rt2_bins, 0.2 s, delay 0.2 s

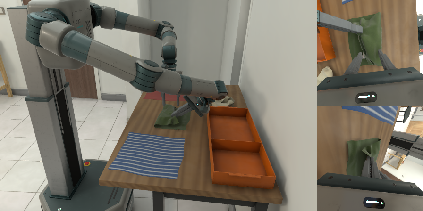R 565 -66 43, -72 24 -65, -66 3 75, 2. L 538 33 59, 7 -21 -97, -100 4 -8, 62. Base. Camera 639 -1117 625, -13 88 -45, 99 14 -1

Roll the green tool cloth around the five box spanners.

0 130 128 129 128 124 128 255 128 129 131 128 132 128 131 128 128 128
